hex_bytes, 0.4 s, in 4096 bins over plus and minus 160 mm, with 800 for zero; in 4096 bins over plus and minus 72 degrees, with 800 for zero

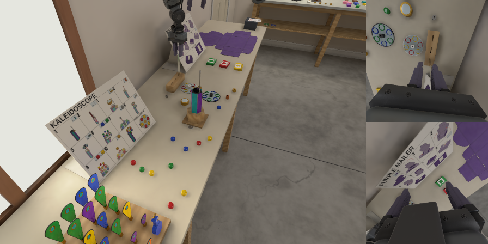R 80 407 1535, -11 98 15, 84 1 55, 94. L -31 565 1212, 0 100 0, -89 0 45, 24. Base. Camera 778, 0 67 74, 100 1 0

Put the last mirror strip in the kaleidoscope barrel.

8008008008008008000005DC8D382080380079BBF7800800800
